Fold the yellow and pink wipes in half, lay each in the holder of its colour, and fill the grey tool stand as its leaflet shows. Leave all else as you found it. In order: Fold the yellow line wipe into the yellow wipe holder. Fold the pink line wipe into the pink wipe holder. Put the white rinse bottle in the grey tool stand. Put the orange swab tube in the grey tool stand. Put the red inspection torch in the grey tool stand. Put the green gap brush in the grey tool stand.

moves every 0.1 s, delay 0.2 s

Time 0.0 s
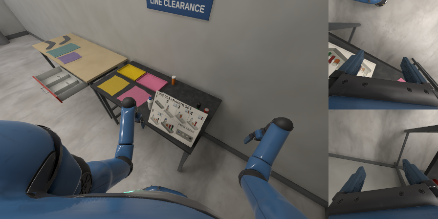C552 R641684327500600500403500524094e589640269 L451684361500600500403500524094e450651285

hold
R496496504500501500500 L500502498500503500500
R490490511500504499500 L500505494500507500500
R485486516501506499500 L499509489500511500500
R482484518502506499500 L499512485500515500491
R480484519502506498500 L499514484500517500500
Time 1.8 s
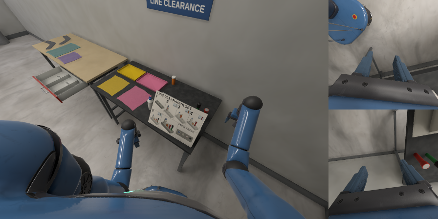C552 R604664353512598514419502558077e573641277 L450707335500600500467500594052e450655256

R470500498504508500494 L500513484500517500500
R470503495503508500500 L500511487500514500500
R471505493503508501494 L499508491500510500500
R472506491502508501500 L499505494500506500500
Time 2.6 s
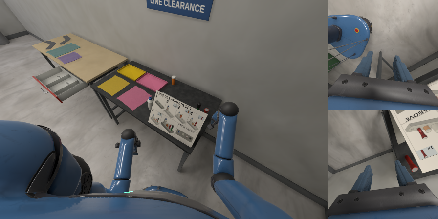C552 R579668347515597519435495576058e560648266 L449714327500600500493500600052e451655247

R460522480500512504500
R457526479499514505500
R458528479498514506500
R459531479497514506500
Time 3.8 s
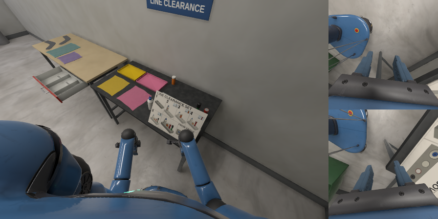C552 R523707319503600503496497600053e551654244 L450714327500600500493500600052e451655248

R477516489498509503500
R487509494499505502500
R495503498
hold
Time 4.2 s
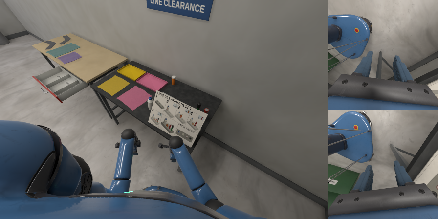C552 R514713315500600500508500600053e549654244 L450714327500600500493500600052e451655248

hold
hold
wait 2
B501502499
B503506499
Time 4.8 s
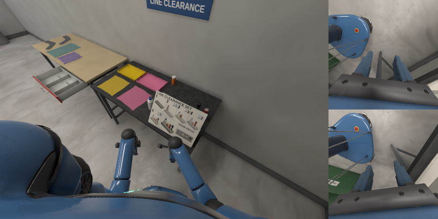C552 R514713315500600500507500600053e549654244 L449714327500600500493500600052e451655248

B505511498
B507515496
B509519495
B511523495
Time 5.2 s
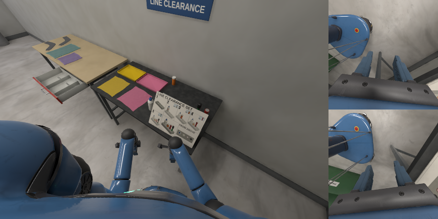C551 R514713316500600500507500600053e550654243 L449713328500600500493500600052e451655247

B513526494
B515529493
B516533492
B518537491
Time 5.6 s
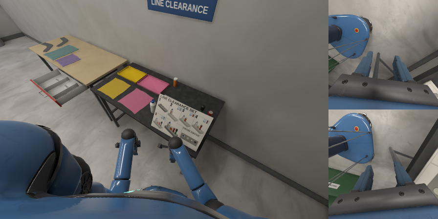C551 R514713315500600500507500600053e549654244 L449713328500600500493500600052e450655248

B520540490
B522543490
B523546489
L500500501 B524549488
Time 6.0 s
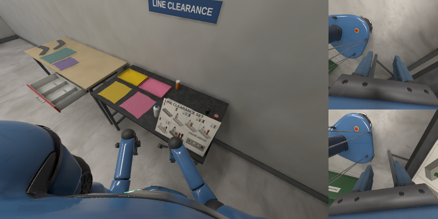C551 R514713316500600500507500600053e549654244 L449713328500600500493500600052e450655248

B525551488
B527554487
B528556487
B529558486
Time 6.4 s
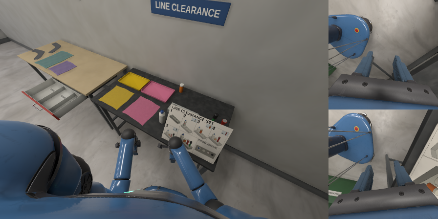C551 R514713315500600500507500600053e549654244 L449713328500600500493500600052e450655248

B530560486
B530562485
B531563485
B532564484
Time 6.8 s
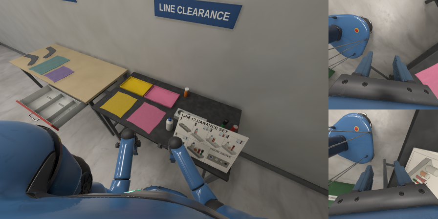C552 R514713315500600500507500600053e549654244 L450713328500600500493500600052e451655248

B532564485
B532565485
B533565484
B533565484
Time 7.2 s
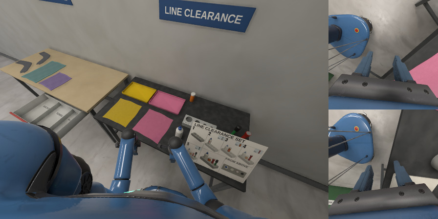C551 R514713315500600500507500600053e549654244 L450713328500600500493500600052e451655248

B532565484
B532564485
B532564485
B531563485
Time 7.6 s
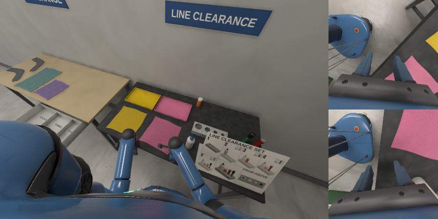C552 R514713315500600500507500600053e549654244 L450713327500600500493500600052e451655248

B531562485
B530560485
B529558486
B528556486
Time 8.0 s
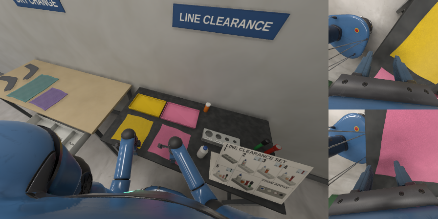C552 R514713315500600500507500600053e550654244 L450713327500600500493500600052e451655248

B527555487
B526552488
B525549488
B524547488
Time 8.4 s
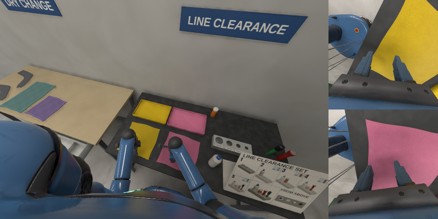C552 R514713315500600500507500600053e552654242 L450714327500600500493500600052e453655245

B522545489
B520541491
B518538491
B517534492
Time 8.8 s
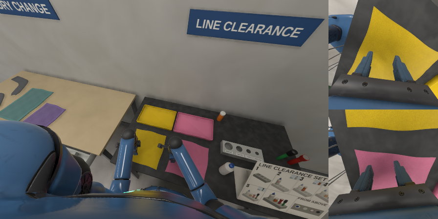C552 R514713315500600500507500600053e550654243 L450714327500600500493500600052e451655247

B515531493
B513527494
B511523494
B510519495
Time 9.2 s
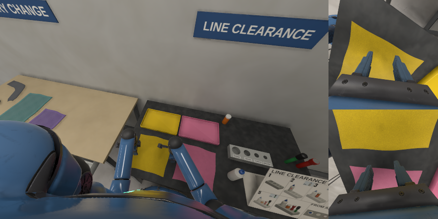C552 R514713315500600500507500600053e550654243 L450714327500600500493500600052e451655247

B508516496
B505512497
B503508498
hold
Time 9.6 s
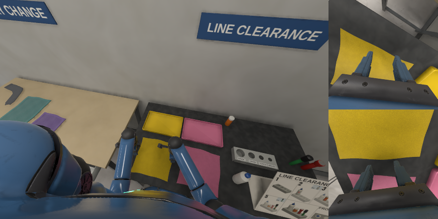C552 R514713315500600500507500600053e550654243 L450714327500600500493500600052e451655247

hold
hold
hold
hold
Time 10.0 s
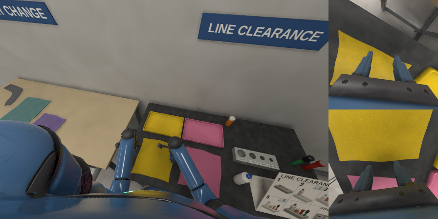C551 R514713315500600500507500600053e549654244 L449713328500600500493500600052e450655248

hold
R496506499500503500500 L502504499500503500500
R493513497500505500500 L505508498500507500500
R491517496500507500500 L508511496500510500500
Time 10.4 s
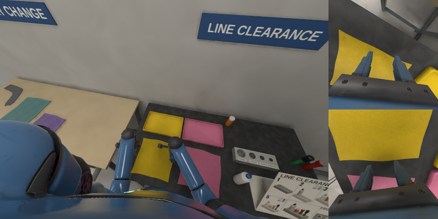C552 R513715315500600500510500599053e549654243 L451715327500600500496500600052e451655247

R490519496500508500500 L511514495500512500500
R491516496500507500500 L511515496500512500500
R493511497501505500500 L510514497500512500500
R496506499 L507510497500509500500
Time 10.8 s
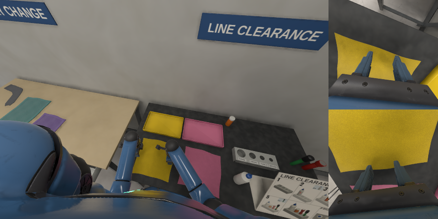C551 R509722313500600500520500598053e548654245 L454720326500600500512500599052e450655247

L505507497500506500500
hold
hold
hold
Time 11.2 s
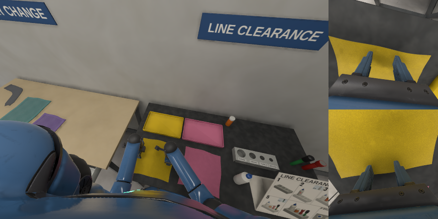C552 R508724313500600500522499598053e548654244 L457724325500600500522500598052e449655246

L500500500
L500501500
R501505499499500500500 L500505499501500499500
R503510498 L501510499
R502510499 L501511499
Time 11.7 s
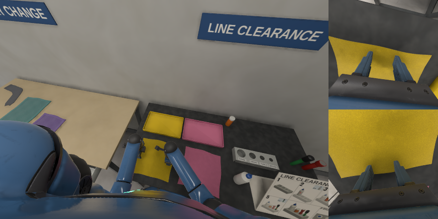C552 R509724313500600500522500598053e548654244 L457725325500600500522500598052e449655246

R501509499 L501508500
R500505500 L500505500
R500503500500500500497
hold
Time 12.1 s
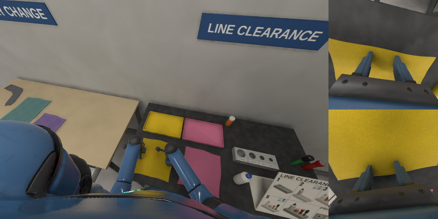C551 R509728313500600500522500598053e548654246 L457727325500600500522499598052e449655247

hold
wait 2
L500504500
L500503500
hold
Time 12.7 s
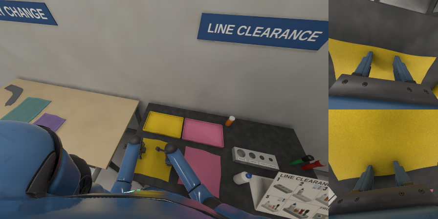C551 R509727313500600500522500598051e548654245 L457727325500600500522500598052e449655247

hold
R501503500500500500490 L500503500500500500490
R501503500500500500490 L499503500500500500490
R501503500500500500490 L499503500500500499490
R501503500500500500490
R501503500500500500490
R501503500500500500490 L500503501501500500490
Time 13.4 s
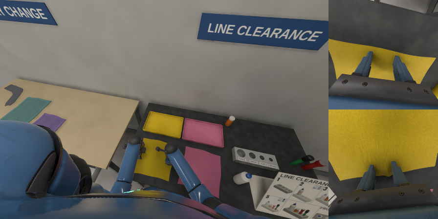C551 R509727313500600500522500598035e548654245 L457727325501600500522500598043e449655247

R501503500500500500490 L500503501500500500490
R501503500500500500490 L500503501500500500490
R501503500500500500490 L500503502500500500490
R500503500500500500492 L500503501500500500490
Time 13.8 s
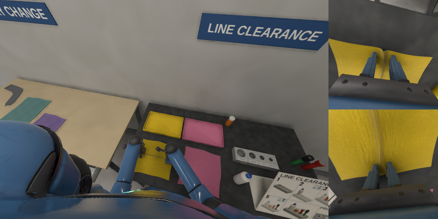C551 R509727313500600500522500598017e548654245 L457727325500600500522500598027e449655247

R500503500500500500493 L500503501501500499490
L500503500500500499492
L500503500500500500493
L500503501500500500495
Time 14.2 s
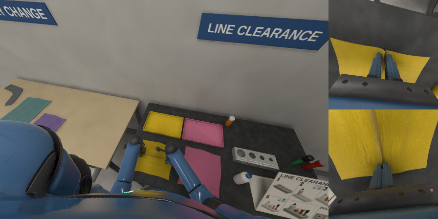C551 R509727313500600500522500598005e548654245 L457727325500600500522500598006e449655247

hold
hold
hold
hold
hold
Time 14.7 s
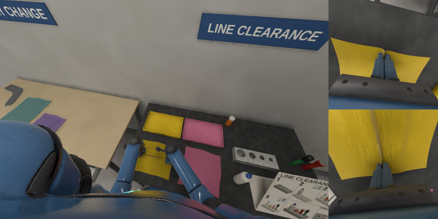C551 R509727313500600500522500598005e548654245 L457727325500600500521500598003e449655247

hold
R501489500501500499500 L500489501502500499500
R501475500503500499500 L500475501504501499500
R500463500505500499495 L500464501505500499500
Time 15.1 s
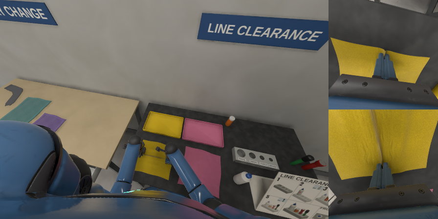C552 R509724313501600502522498598003e548654243 L457724324501600502522497598002e449654245

R500457501506499498500 L501458501506500499500
R502456508508499498500 L502456507508500498500
R503458518510500498500 L504458517510500498500
R506466532511501497500 L506466533511500497500
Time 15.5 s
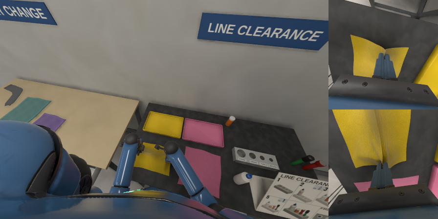C551 R510705316503599513521487597003e550655241 L457705327503599513522486597002e449654241

R509475545512501496500 L509475546513501497500
R510482552513500496500 L511482553514501497500
R511486554514500497500 L512485555514500496500
R511487554514500497500 L511486554514500496500
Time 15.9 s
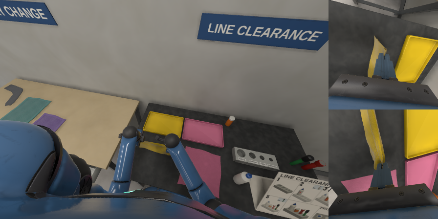C552 R513695332507596528521471593003e547654247 L461695344507595530522469593002e450655249

R512488554514500497500 L511488554513500497500
R512492554514500497500 L512491554513500497500
R512496555513500497500 L513495555512500497500
R512500555511500498500 L513499555511500498500
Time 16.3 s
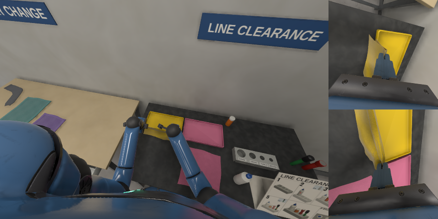C551 R518691357511587547519451585003e544651257 L466690369512587548520451585002e451655263

R513502555510500498500 L513502555510500498500
R513504554510500498500 L514504554510500498500
R512505553510500498500 L513504552510500498500
R511506547509500498500 L511506547509500498500
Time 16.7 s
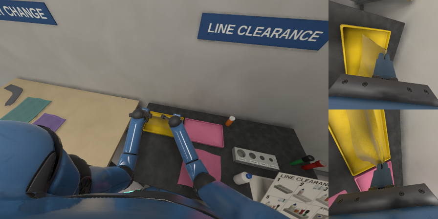C552 R524691381514579560517438577003e542646270 L472691393515578561518438576002e453653279

R509509539507500498500 L510509539507500498500
R506515524505500499500 L506514523505500499500
R502517510 L503517510
R500511501 L501512501
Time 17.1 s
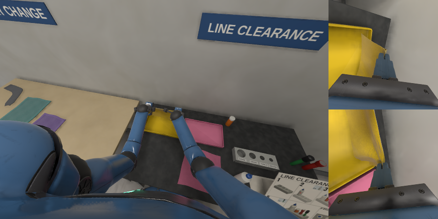C552 R528696398517572568516430570003e540638283 L476695410517571568516430569002e455648291

R500503499
L500500498
hold
hold
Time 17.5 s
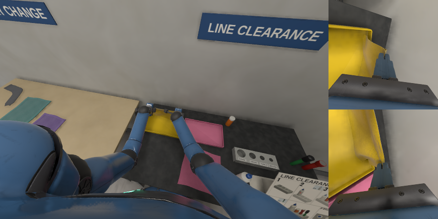C551 R528698399516571568516430570003e540637285 L476698411517571569516429569002e455648292

hold
hold
hold
hold
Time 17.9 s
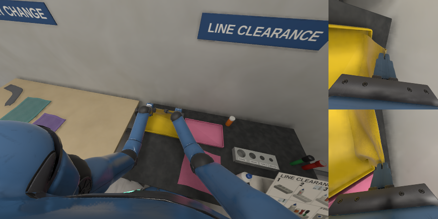C552 R528699399516571568516430570003e540637284 L476698411516571569516429569002e455648292

R499500498 L499500498501500500500
R498505490501500500500 L497505490
R496510480 L495510481
R494513473 L494514475
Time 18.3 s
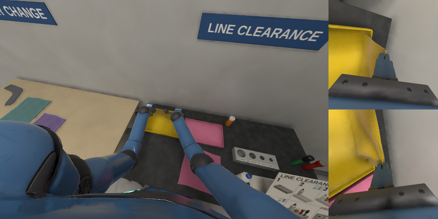C552 R527700396516571568516430569003e540638282 L475700408516571569516429569002e455649290

R493514472501500500500 L493516472
R494517473 L493518473
R494520476 L494520476
R495522480 L495522480
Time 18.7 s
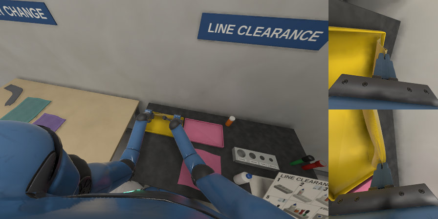C551 R525706386516570569516429569003e541645272 L473706398517570569516429568002e453653279

R496523482 L495523482
R496522483 L495523484
R497523484 L496523485
R497520487 L497520486
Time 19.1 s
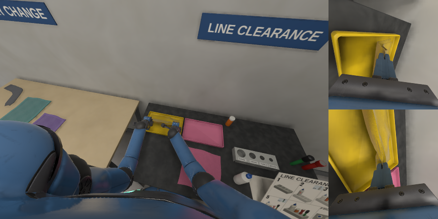C552 R523716377516571569516429569003e541647266 L471716389517570569516429568002e452654272

R497517489 L498516488
R498509494 L499509494
R500503498
hold
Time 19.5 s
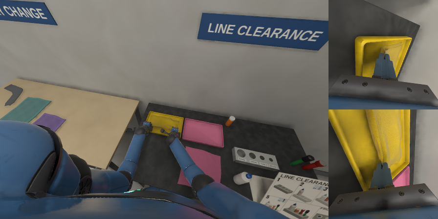C551 R522723373516570569516429569003e541647266 L470723385516570569516429568002e452654270

hold
R500499500
hold
R500499500
R500499500
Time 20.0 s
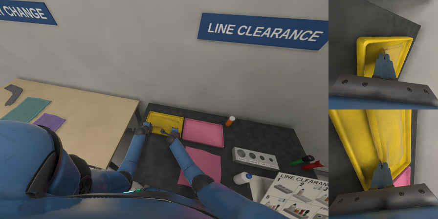C552 R522723372516571569516429569003e541647265 L470723385516570569516429568002e452654270

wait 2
R500498499500500500510 L500498499500500500510
R500496497500500500516 L499497497500500500514
R500495497 L499496497
R499495496 L499495496500500500516
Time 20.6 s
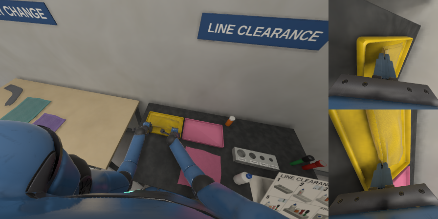C552 R522723372516571569516429569003e541648264 L470723384516570569516429569002e452654269

R498491492 L499492494
R497487486 L498490490
R497483481 L496485484
R499483477498501501500 L497481478499500501500
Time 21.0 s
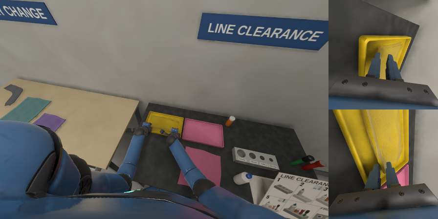C552 R521718367516571569516429569019e543650259 L469719380516571569516429569018e451655264

R510490473495501502500 L507486474496500502500
R522498470492501502507 L519495472493501502506
R532504467490501503500 L529502470490501503500
R537507465489501504518 L537505467488501504517
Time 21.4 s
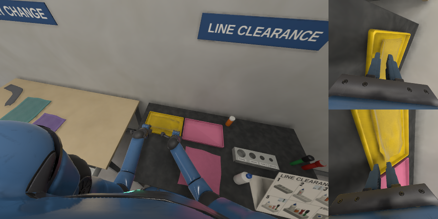C551 R526714357515576563518435574019e549654248 L472714371515575565518434573018e450655256

R538508463488501503500 L540506465488501503500
R537507462488501503520 L540507464488502503523
R537506462488501503500 L539506463488502503500
R537505462488502503504 L539505463487502503505
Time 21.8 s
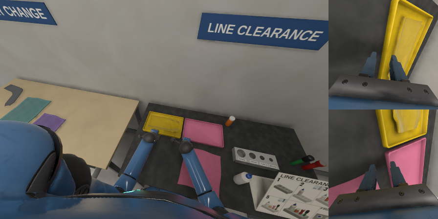C552 R544718338511588547523452585048e554655234 L491717353511587548523451584047e449655254

R537505462489502503500 L539505463487502503500
R538505462488502503500 L540506463487501503500
R538505463488501503500 L541506464487501503500
R537505463488501503500 L541506464487502503500
